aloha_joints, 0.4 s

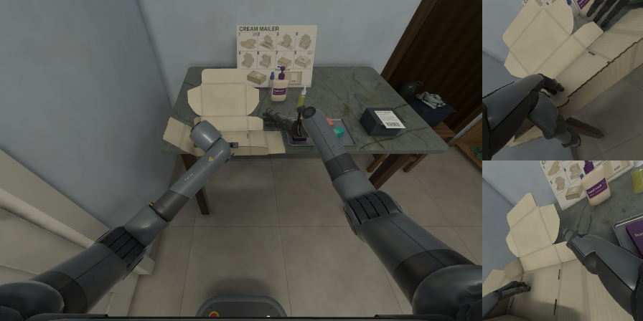R joints 42 18 -11 54 78 -52 28, 740 -83 810, -6 94 -35, 96 -3 -26, 28, tips 58 103 74, 33 143 96, 6 153 101, -22 144 97. L joints 29 14 -33 85 -1 -72 41, 657 104 763, 5 7 -100, -100 -2 -5, 96, tips 18 9 122, 29 -104 124, 6 -111 124, -18 -107 121. Torso joints 583. Base. Head 0 50. Camera 125 0 1333, 65 0 -76, 0 -100 0
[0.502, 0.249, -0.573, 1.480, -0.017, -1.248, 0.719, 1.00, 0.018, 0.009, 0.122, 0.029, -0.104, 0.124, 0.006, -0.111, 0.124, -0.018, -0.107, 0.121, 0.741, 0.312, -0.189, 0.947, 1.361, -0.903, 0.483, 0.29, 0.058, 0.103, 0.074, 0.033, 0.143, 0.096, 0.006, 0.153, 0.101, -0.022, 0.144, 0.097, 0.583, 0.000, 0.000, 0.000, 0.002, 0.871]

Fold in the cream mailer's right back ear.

[0.512, 0.241, -0.570, 1.444, 0.025, -1.271, 0.701, 0.86, 0.017, 0.008, 0.122, 0.028, -0.096, 0.126, 0.006, -0.088, 0.127, -0.018, -0.107, 0.121, 0.605, 0.327, -0.219, 1.181, 1.274, -0.895, 0.621, 0.29, 0.058, 0.103, 0.074, 0.033, 0.143, 0.097, 0.006, 0.152, 0.102, -0.021, 0.144, 0.097, 0.582, 0.000, 0.000, 0.000, 0.002, 0.869]
